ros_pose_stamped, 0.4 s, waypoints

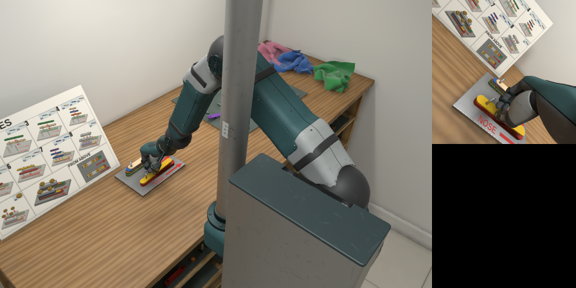R 73 593 45, 3 4 -100, 1 100 4, 3, tips 15 37 123, 23 52 124, 7 58 126. Base. Camera -494 -152 924, 59 50 -64, 66 -75 3
pose: {position: {x: 0.0729, y: 0.5929, z: 0.0455}, orientation: {x: 0.004, y: 1.000, z: 0.018, w: 0.015}}
gripper: {position: 0.0031}
thumb: {thumb_x: 0.0151, thumb_y: 0.0373, thumb_z: 0.1234}
index: {index_x: 0.0232, index_y: 0.0524, index_z: 0.1238}
middle: {middle_x: 0.0066, middle_y: 0.0583, middle_z: 0.1260}
base: {forward: 0.0000, left: 0.0000, turn_left: 0.000}

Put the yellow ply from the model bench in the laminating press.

pose: {position: {x: 0.0728, y: 0.5932, z: 0.0412}, orientation: {x: 0.003, y: 1.000, z: 0.019, w: 0.014}}
gripper: {position: 0.0000}
thumb: {thumb_x: 0.0163, thumb_y: 0.0455, thumb_z: 0.1207}
index: {index_x: 0.0231, index_y: 0.0522, index_z: 0.1237}
middle: {middle_x: 0.0061, middle_y: 0.0519, middle_z: 0.1231}
base: {forward: -0.0002, left: 0.0000, turn_left: 0.000}
